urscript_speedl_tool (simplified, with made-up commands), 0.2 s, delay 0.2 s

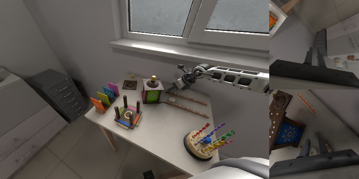R 244 408 443, -34 88 34, 80 8 59, 27. L -495 216 150, -15 82 55, -96 0 -27, 12. Base. Camera 471, 0 68 73, 100 0 0

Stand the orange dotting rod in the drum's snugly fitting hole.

right: speedl(in_tool([0.122, 0.032, 0.124, 0.27, 0.41, -0.49]), a=5)
right: rq_move(193)
left: speedl(in_tool([0.000, 0.000, 0.000, 0.00, 0.00, 0.00]), a=5)
left: rq_move(226)
set_base([0.000, 0.000, 0.00])
